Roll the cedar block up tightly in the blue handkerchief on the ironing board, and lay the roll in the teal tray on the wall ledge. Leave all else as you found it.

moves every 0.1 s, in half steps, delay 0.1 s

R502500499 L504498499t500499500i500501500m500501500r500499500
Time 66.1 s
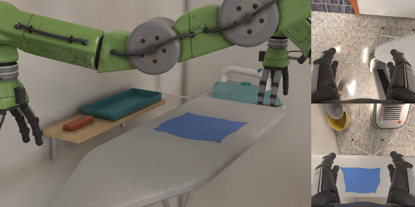C516 R589600636500600500453500412126t518426647i518574647m482574647r482426647e618558567 L424595500500600500547500588126t518574647i518426647m482426647r482574647e500537486

R497500495500492500500t500506500i500494500m500494500r500506500 L509498503500492500500t500494500i500506500m500506500r500494500
R486500490500478500500t500512500i500489500m500489500r500511500 L517498507501478502500t500488500i500512500m500512500r500488500
R473500482500462500500i500489500m500489500r500511500 L528500512503462500500t500488500i500512500m500512500r500488500
R462500473500450500500t500509499i500489499m500489499r500511499e497504495 L539500517504450502500t500491500i500511500m500511500r500489500
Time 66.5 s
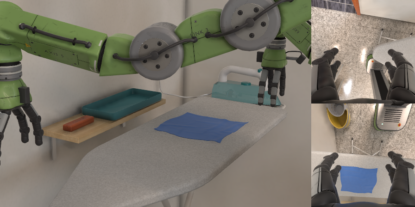C516 R586600634500600500467500406111t518437647i518564647m482564647r482436647e618558567 L426595502500600501533499594111t518563647i518437647m482437647r482563647e502542486

R455500468500442500500t500506500i500489500m500489500r500511500e497506495 L544502521504442502500t500494500i500511500m500511500r500489500
R454500469500438500500t500506500i500489500m500489500r500511500e495502496 L546502521504438499500t500495500i500511500m500511500r500489500
R454500469500438503500t500506500i500488500m500488500r500512500 L546500521504436499500t500495500i500511500m500511500r500489500
R454502469500438503500t500507500i500489500m500489500r500511500 L545502522504436499500t500494500i500511500m500511500r500489500
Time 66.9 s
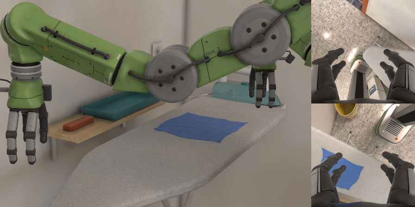C516 R576600627500600500511500401091t518444647i518551647m482551647r482449647e618558566 L435595506497600503488496599091t518556647i518449647m482449647r482551647e510553487

R453502467498438501500t500507500i500489500m500489500r500511500 L545504522506438501500t500493500i500511500m500511500r500489500
R454500469500438500500t500508500i500488500m500488500r500512500 L545502522506438501500t500492500i500511500m500511500r500489500
R454500469500438500500t500508500i500488500m500488500r500512500 L545502522504438499500t500491500i500505500m500505500r500495500
R453500467500436503500t500509500i500488500m500488500r500512500 L545502522504436499500t500491500i500505500m500505500r500495500
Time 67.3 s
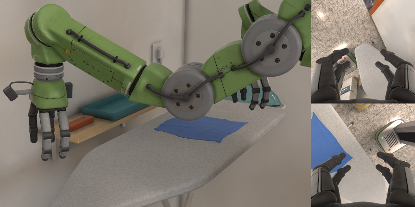C516 R565601620501600500555500416068t518454647i518538647m482538647r482462647e616556565 L445596511494600505445492583070t518547647i518461647m482461647r482539647e518561488

R454500469500438503500t500509500i500488500m500488500r500512500 L544502521503438500500t500491500i500504500m500504500r500496500
R457502469500442500500t500510500i500489500m500489500r500511500e483506507 L542500522503440500500t500495500
R463500475500450500500t500512500i500494500m500494500r500506500e483510507 L537500518504450499500t500492498i500515497m500515497r500485497
R470500482500460503500t500512500i500495500m500495500r500505500e487506506 L529502514504460499500t500498500i500501500m500501500r500499500
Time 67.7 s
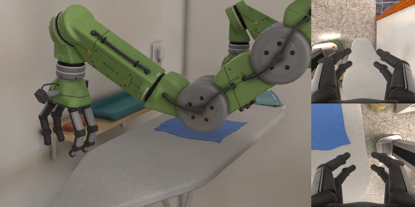C516 R556601614501600500585499447044t518465647i518525647m482525647r482475647e613557566 L453596516491599505415490552056t518538647i518466647m482466647r482534647e525567490

R482498488500476503500t500512500i500498500m500498500e492500503 L517500507502476499500t500492499i500509498m500509498r500491498
Rt500508498i500485496m500485496r500515496e497500502 L509500503t500499501i500494501m500494501r500506501
Rt500502500i500499500m500499500r500501500 L503498500500498500500
Rt500501500
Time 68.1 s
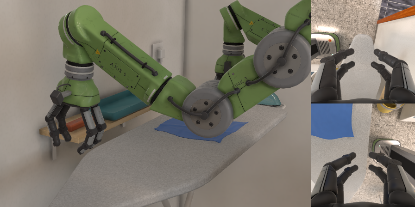C516 R553601613500600500590500456024t518477646i518516645m482516645r482484645e612557567 L455597517490599505410489542050t518534647i518468646m482468646r482532646e526568490

R502500499500500500500 Lt500501500
hold
hold
Ri500501500m500501500r500499500
L504498499
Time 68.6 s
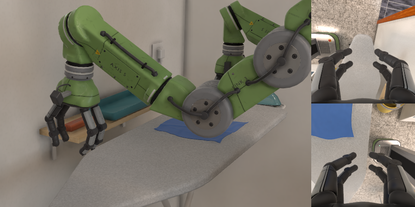C516 R553601613500600500590500456030t518477646i518522647m482522647r482478647e612557567 L455597517490599505410489542053t518535647i518465646m482465646r482535646e526568490

R504498499 L506496498
hold
R503498498
R503498498
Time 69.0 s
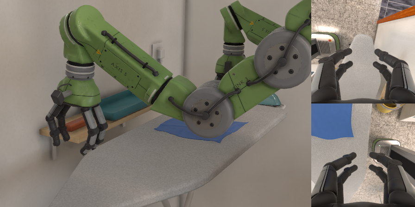C516 R553601613500600500590500456030t518477646i518523647m482523647r482477647e613557567 L455596517490599505410489542053t518535647i518465646m482465646r482535646e526568490

hold
hold
Re495512503 Le498498501
Re493520505 Le498496501
hold
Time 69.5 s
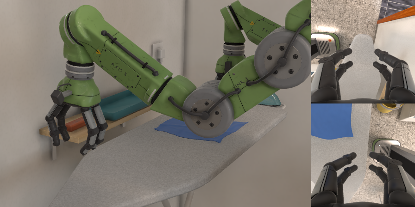C516 R553601613500600500590500456030t518477646i518523647m482523647r482477647e612559567 L455596517490599505410489542053t518535647i518465646m482465646r482535646e526568490

hold
hold
B501499500
B504494499
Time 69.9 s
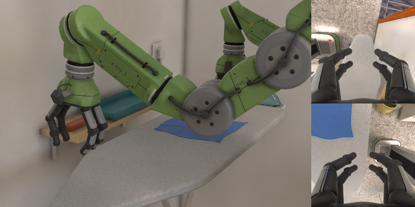C516 R553601613500600500590500456030t518477646i518523647m482523647r482477647e612559567 L455596517490599505410489542053t518535647i518465646m482465646r482535646e526568490

B509486498
B514477497
B520468496
B525460494
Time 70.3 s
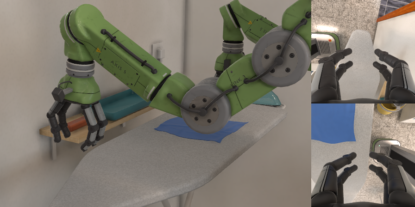C516 R554601623500600501590500456030t518477646i518523647m482523647r482477647e612559578 L454596528490599505410489543053t518535647i518465646m482465646r482535646e525568502

B529454493
B532449493
B534446493
L504498495500500500500 B536443492
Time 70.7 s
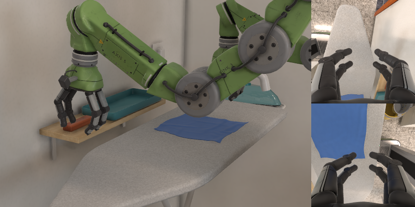C516 R554601650500600500589500454030t518477646i518523647m482523647r482477647e611559603 L453596557490599505411489545053t518535647i518465646m482465646r482535646e524568528

B536442492
B537441492
B535444492
B533447492
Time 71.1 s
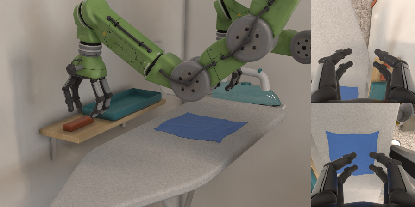C516 R556601681500600500588500452030t518477646i518523647m482523647r482477647e612559632 L452596590491599505412489547053t518535647i518465646m482465646r482535646e522568560

B530451493
B527457494
B523465495
B518472496
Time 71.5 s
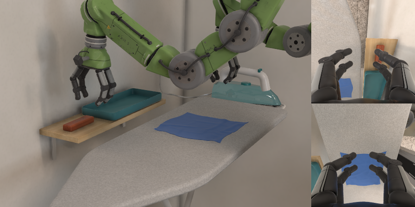C516 R558601705500600500587500450030t518477646i518523647m482523647r482477647e613559654 L453596616491599505413490549053t518535647i518465646m482465646r482535646e522568583

B512481498
B507490499
hold
hold
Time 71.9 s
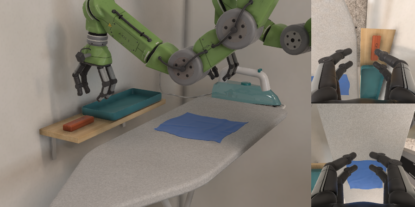C516 R558601711500600500586500450030t518477646i518523647m482523647r482477647e613559660 L453596623491599505413490549053t518535647i518465646m482465646r482535646e522568590

hold
hold
hold
hold
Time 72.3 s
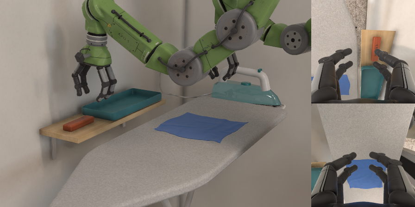C516 R558601710500600500586500450030t518477646i518523647m482523647r482477647e613559660 L452596622491599505413489549053t518535647i518465646m482465646r482535646e521568590

R500506503 L486500515
R496508501 L469506522
R493512500 L456526528
R493512500 L453546528
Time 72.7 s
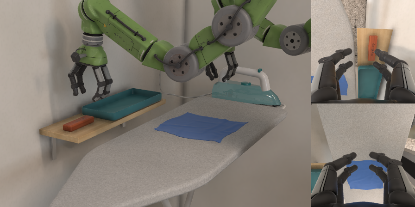C516 R557603711500600500586500450030t518477646i518523647m482523647r482477647e612560661 L447599626491600505413490549053t518535647i518465646m482465646r482535646e517565593

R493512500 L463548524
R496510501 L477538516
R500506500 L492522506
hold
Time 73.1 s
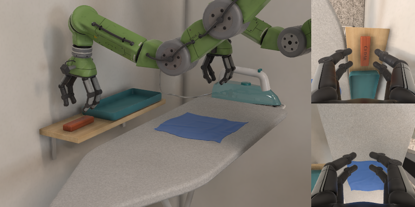C516 R555605711500600500586500450030t518477646i518523647m482523647r482477647e611562661 L440608630492600505413490549053t518535647i518465646m482465646r482535646e514562595

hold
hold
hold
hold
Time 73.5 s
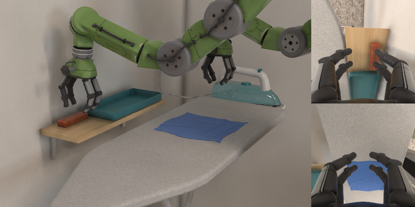C516 R555605711500600500586500450030t518477646i518523647m482523647r482477647e611562661 L441608630491599505413489549053t518535647i518465646m482465646r482535646e515563594

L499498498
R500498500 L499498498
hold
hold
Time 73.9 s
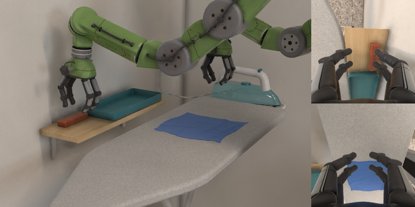C516 R555605711500600500586500450030t518477646i518523647m482523647r482477647e611561661 L440608630491599505413489549053t518535647i518465646m482465646r482535646e514562594

hold
L502502503t500506500i500494500m500494500r500506500
R502500499 L501504509499500498500t500511500i500489500m500489500r500511500
L502506513t500516500i500484500m500484500r500516500
L501506516499500498500t500514500i500486500m500486500r500514500
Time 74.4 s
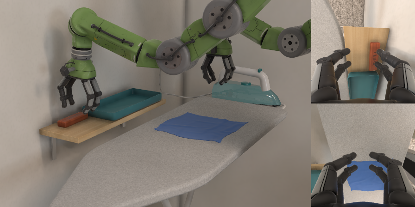C516 R555605711500600500586500450030t518477646i518523647m482523647r482477647e611562661 L440609632492600505413491549072t518545647i518456647m482456647r482544647e514561595

L500508517499500498500
L501508519499500498500
L502510520499500498500t500501500
L502510520498498497500
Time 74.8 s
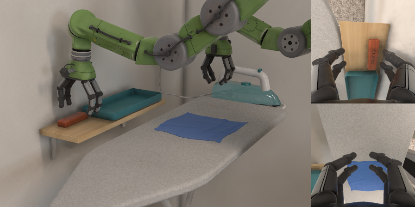C516 R555605711500600500586500450030t518477646i518523647m482523647r482477647e611562661 L440611636494600503413493549090t518553647i518447647m482448647r482552647e512559598

L500508517
L500506514499500498500
L501506512
L501504509
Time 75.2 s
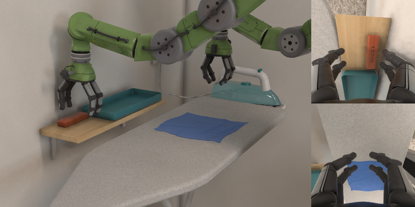C516 R555605711500600500586500450030t518477646i518523647m482523647r482477647e611562661 L440613640495600502413495549090t518553647i518447647m482447647r482553647e510555601

L502508503
L503512500
L502516499
L502516499
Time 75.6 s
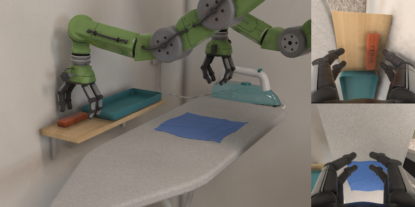C516 R555605711500600500586500450030t518477646i518523647m482523647r482477647e611562661 L440616640495600502413495549090t518553647i518447647m482447647r482553647e510555601

L502514499
L500516497
L500516497
L502512499
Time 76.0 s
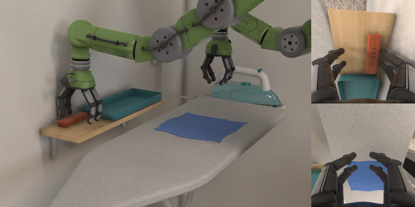C516 R555605711500600500586500450030t518477646i518523647m482523647r482477647e611562661 L439620640495600502413495549090t518553647i518447647m482447647r482553647e510554601

L502506499
hold
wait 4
L503498498
hold
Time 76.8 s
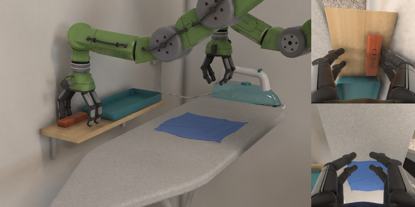C516 R555605711500600500586500450030t518477646i518523647m482523647r482477647e611562661 L439621640495600502413495549090t518553647i518447647m482447647r482553647e510555601

hold
hold
L506496498t500493500i500506500m500506500r500494500
Lt500488500i500511500m500511500r500489500
L505498497t500488500i500512500m500512500r500488500
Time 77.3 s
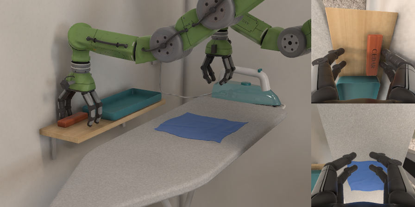C516 R555605711500600500586500450030t518477646i518523647m482523647r482477647e611562661 L440621640495600502413495549084t518550647i518450647m482450647r482550647e511555601

Li500512500m500512500r500488500
Lt500496500i500512500m500512500r500488500
Lt500497500i500512500m500512500r500488500
Lt500494500i500512500m500512500r500488500
